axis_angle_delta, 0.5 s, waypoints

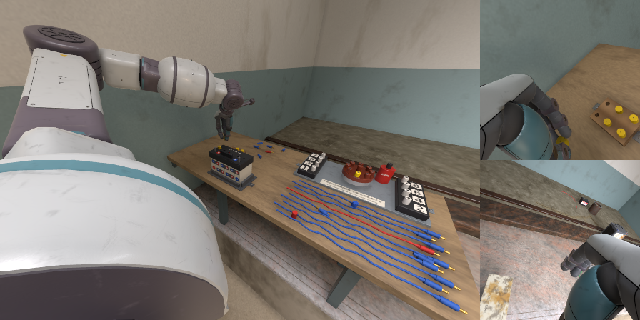R 805 -215 359, 0 0 -100, 100 -1 0, 119, tips 21 -14 152, 30 130 154, 6 130 155. L 387 846 168, 1 3 -100, 23 -97 -3, 7, tips 21 -42 153, 34 -69 154, 9 -70 154. Base. Head 70 31. Camera 193 84 497, 29 80 -52, 94 -34 0

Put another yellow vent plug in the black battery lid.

right position: 0.0 0.0 0.0
left position: -2.5 -6.7 0.2; rotation: 0.00 0.05 1.00 15.9; gripper: 0.0; thumb: 0.1 -1.4 -0.4; index: -0.2 0.5 -0.2; middle: -0.1 0.6 -0.2
base: 0.0 0.0 0.0
